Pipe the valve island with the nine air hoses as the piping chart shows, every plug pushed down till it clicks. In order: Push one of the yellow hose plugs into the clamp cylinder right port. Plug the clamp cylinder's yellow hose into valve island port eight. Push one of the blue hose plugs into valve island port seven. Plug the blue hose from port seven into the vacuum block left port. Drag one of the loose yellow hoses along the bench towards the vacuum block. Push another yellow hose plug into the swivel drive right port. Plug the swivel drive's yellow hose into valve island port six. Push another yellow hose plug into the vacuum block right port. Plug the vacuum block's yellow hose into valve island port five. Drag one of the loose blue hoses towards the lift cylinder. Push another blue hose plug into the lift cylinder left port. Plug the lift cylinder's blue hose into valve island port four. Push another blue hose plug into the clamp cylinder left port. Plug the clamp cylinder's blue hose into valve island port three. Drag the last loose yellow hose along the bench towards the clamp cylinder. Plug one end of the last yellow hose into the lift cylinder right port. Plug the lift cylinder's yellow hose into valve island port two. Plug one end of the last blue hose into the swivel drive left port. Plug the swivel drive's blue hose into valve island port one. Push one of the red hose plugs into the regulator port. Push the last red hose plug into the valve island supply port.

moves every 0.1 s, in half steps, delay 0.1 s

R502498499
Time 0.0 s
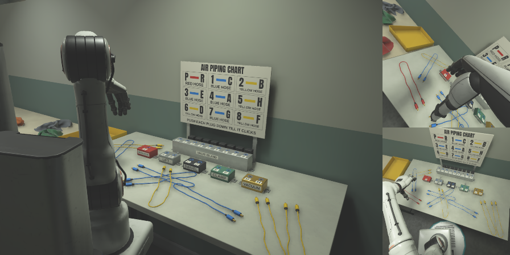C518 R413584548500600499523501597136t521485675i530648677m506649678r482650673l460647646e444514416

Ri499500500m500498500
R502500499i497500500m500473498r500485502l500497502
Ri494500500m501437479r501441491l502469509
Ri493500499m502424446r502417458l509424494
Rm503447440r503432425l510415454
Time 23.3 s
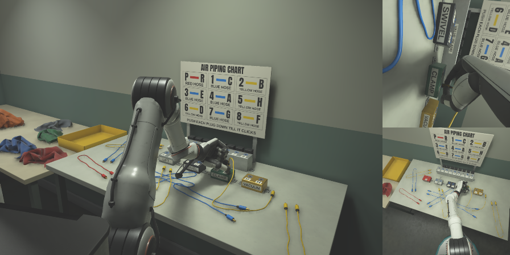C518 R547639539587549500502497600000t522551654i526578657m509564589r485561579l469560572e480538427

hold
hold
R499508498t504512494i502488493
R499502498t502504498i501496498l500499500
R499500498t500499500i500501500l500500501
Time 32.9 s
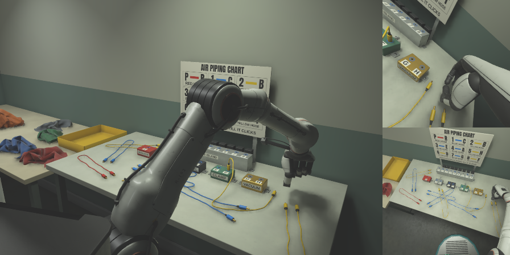C518 R597636500497600503542499591000t524554654i526580656m509562606r486557594l470555585e515536404

R485502507
R494512502500498503500
R497514500
R499512498
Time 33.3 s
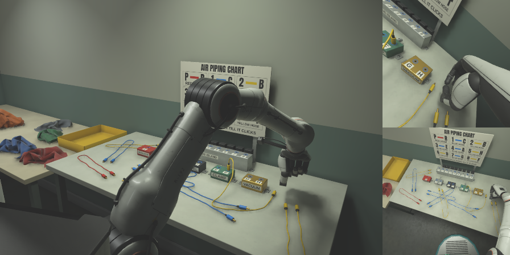C518 R594637501496600503541499591000t524554654i526580656m509562606r486557594l470555585e514535405

R499504498500500500500
hold
hold
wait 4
R497492497t500494500i499506500
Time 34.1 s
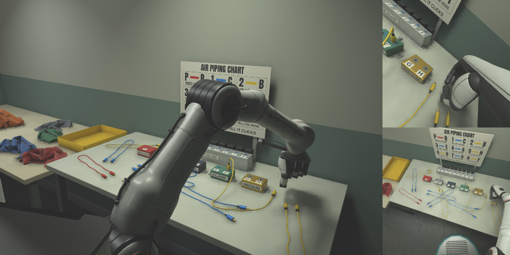C518 R594639501496600502541500591000t524554654i526580656m509562606r486557594l470555585e515536405

R497486497500502500500t500491500i499509500
R496484498500506500500
R496490498498510501500
R495498497495520504500
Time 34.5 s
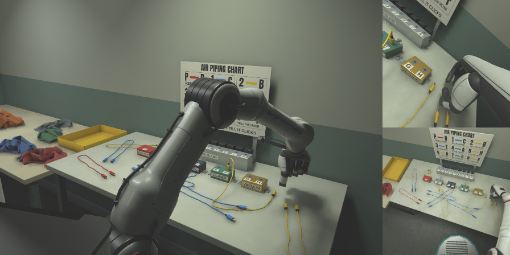C518 R594637501495600503544500590008t524545654i525588656m509562606r486557594l470555585e514535405

R495502497493530508500
R492502496493536508500
R493500495495540507500
R492500493495542504500
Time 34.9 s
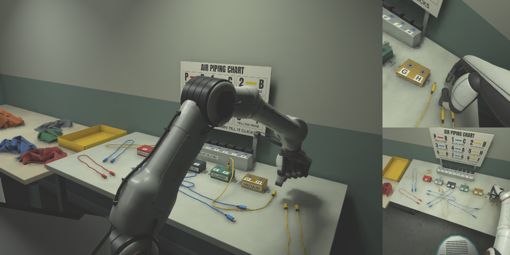C518 R593638500490599500563506577009t524545654i525589656m509562606r486557594l470555585e512534406

R492502493497540503500
R491504492498540501500
R489502493502540499500
R488502492503540497500
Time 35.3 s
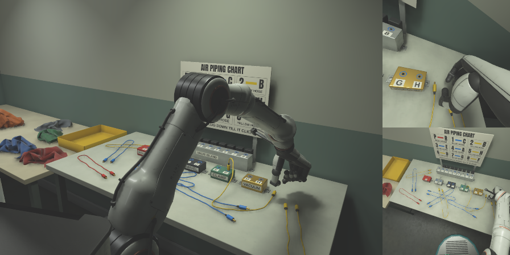C518 R592638499487599503584509554009t524545654i525589656m509562606r486557594l470555585e508533406

R488502492505538496500
R490504490507536497500
R490504490511536494500
R487504490512534493500
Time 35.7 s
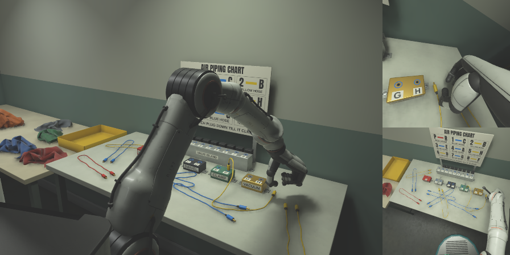C518 R590639498491599512596505528009t524545654i525589656m509562606r486557594l470555585e504530406

R487504490513534494500
R488504489516532495500
R488506489517530496500
R487506490520528496500
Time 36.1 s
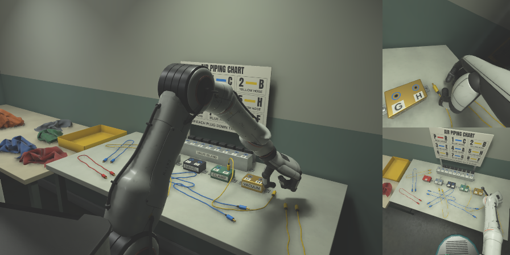C518 R588641497500597524600499504009t524545654i525589656m509562606r486557594l470555585e500528405

R488504489522526495500
R490506488523526497500
R488506489524524498500
R490506490523520500500
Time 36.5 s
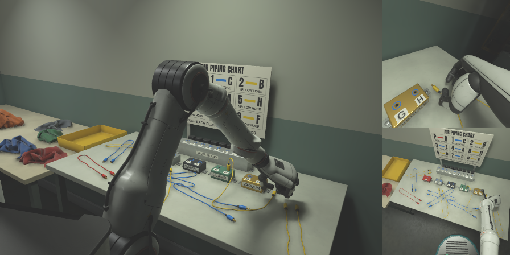C518 R586642495510591541598498482009t524545654i525589656m509562606r486557594l470555585e496525403

R491506492518514501500
R495508494511510501500
R497510497
R499510498
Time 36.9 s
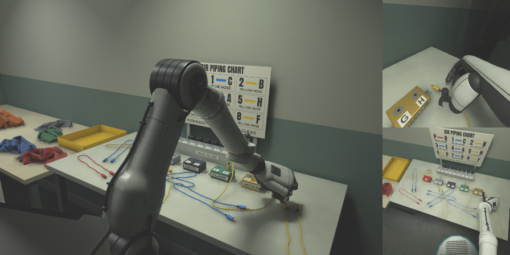C518 R585643495513586549597500475009t524545654i525589656m509562606r486557594l470555585e496525403

R500508497
R500504497
hold
hold
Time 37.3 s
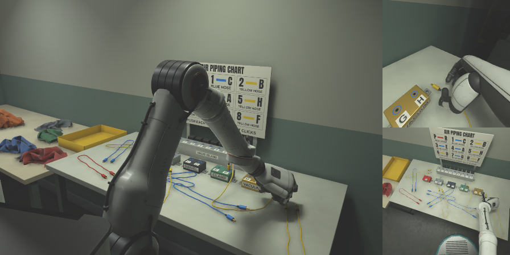C518 R585645495513587548597500475009t524545654i525589656m509562606r486557594l470555585e497526404

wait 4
R500508513500502500500
R503520529500504500500
R505526532
R506522526
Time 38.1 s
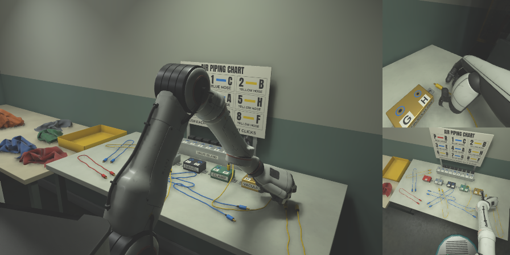C518 R586648499513587548596500473009t524545654i525589656m509562606r486557594l470555585e498528407

R504514517
R503508513
R499504506
R498504501
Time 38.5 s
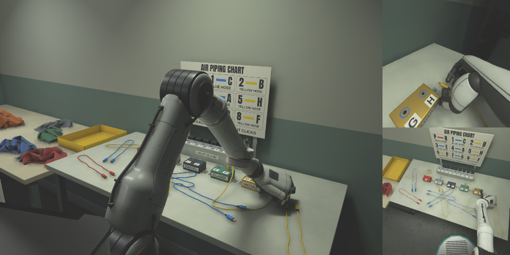C518 R587652503513587548596500473009t524545654i525589656m509562606r486557594l470555585e500532412

R499506498
R499510498t500500501
hold
hold
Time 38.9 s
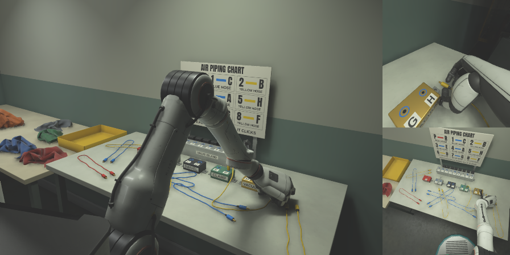C518 R587653503513587548596500473009t524545654i525589656m509562606r486557594l470555585e500532412

Rt500499501
hold
Rt500502500i500498500
Rt500504500i500495500
hold
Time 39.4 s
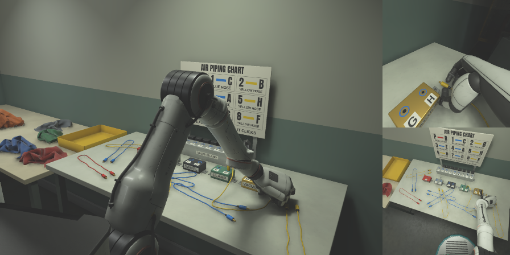C518 R587653503513587548596500473008t525546654i525588656m509562606r486557594l470555585e500532412

R502504499i500495500
Rt499502501i500496501
Rt499502501i500496501
Rt499503500i500499500
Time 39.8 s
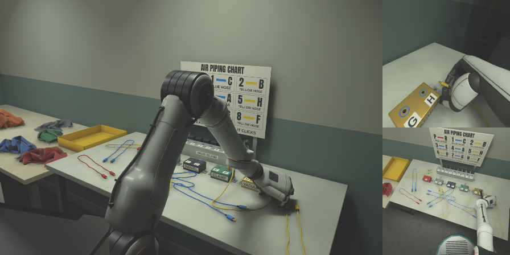C518 R587653503513587548596500473002t525549654i526582657m509562606r486557594l470555585e500532412

Rt500502499i501497498m500500499l500500499
Rt501508496i502492495m500500496r500501496l500500497
Rt502513494i503486493m500499495r500500496l501500496
Rt501514494i502487493m500500495r500500496l501501496
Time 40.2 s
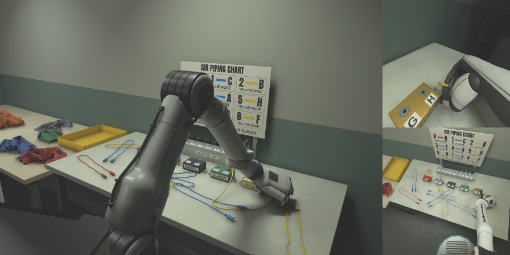C518 R587653503513587548596500473000t525550654i526580656m509562604r486557593l470556584e500532412

Rt501515494i502486493m500500495r500500496l501501496
Rm500500496r500500496l501501496
Rm500500496r500501496
Rm500500496r500501496l500501497
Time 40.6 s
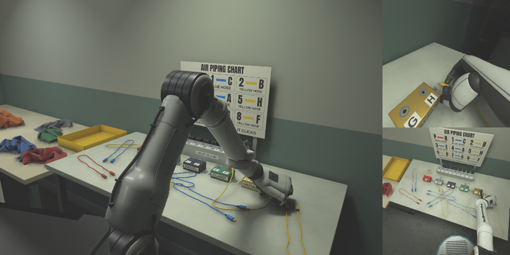C518 R587653503513587548596500473000t524551653i526578656m509562597r486557587l470557578e501532412

Rm500500496r500501496l500501497
R500500497t502514494m500500496r499501496l500501497
R500494497
R500484497m500501497r499502498l500501498
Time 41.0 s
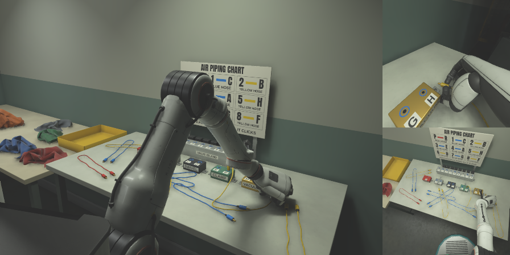C518 R587653503513587548596500473000t524551653i526578656m509562592r486558582l470558574e500532412

R499472498t502513495i502488494m500502498r500502498
R499464498t502508497i501492496m500502498l500501498
R499466498t502505498i501495497r500502498
R499470498
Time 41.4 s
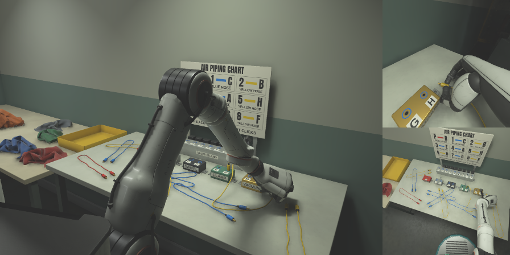C518 R587648503514587548596500473000t524551654i526579656m509564589r486560580l469559572e499530410

R499484498i501494497r499501500
Rl500500501
R499498498
hold
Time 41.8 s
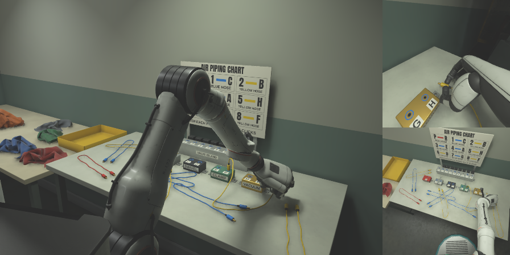C518 R587645503514587548596500473000t525551654i526579656m509564589r485561579l468559572e498529409

hold
hold
hold
R499496498
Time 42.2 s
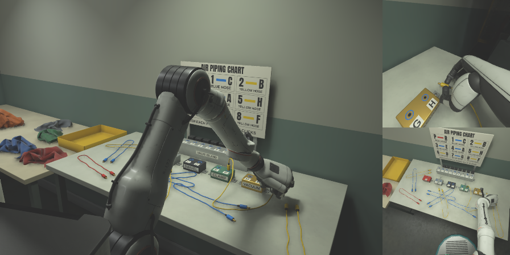C518 R587644503514587548596500473000t525551654i526579656m509564589r485561579l468560572e498529409

R499486498
R499476498502500499500
R498468501503496497500
R498468504502492496500
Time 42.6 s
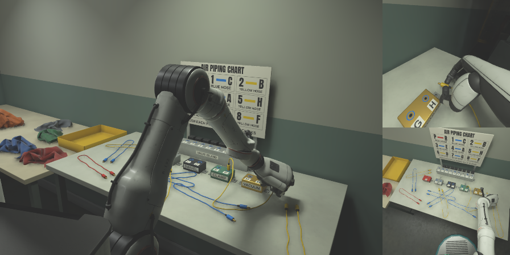C518 R587641503514586549596500473000t525551654i526579656m509564589r485561579l468560572e497527407

R496474514495482494500
R494482525490470490500
R493484536486460489500
R490482542483454485500t501507498i501493496
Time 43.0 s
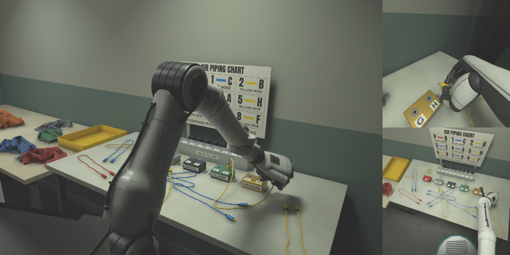C518 R586637507511588547599493490000t525551654i526579656m509564589r485561579l468560572e497527406

R490482544483452483500t502508497i502491495
R488480546484450480500t502510496i502490494
R488480543485450479500t502511495i502489494
R487480544484450477500t502513494i502487493
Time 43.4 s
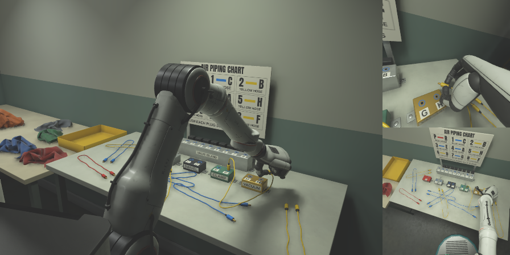C518 R584634516507592538596483523000t525551654i526579656m509564589r485561579l468560572e498528407

R488482546486452476500t503514494i503486492
R488480546487450474500
R488480543490446472500t503515494i503485492
R490478542493440472500
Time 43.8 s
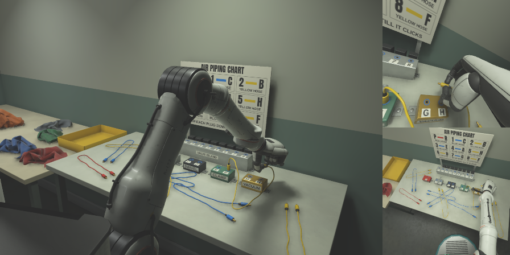C518 R581631526513595530573471562000t525552654i527579656m509564589r485561579l468560572e500530409

R489480540492442471500
R487480541492450468500
R484480544494454467500
R486482543494456467500
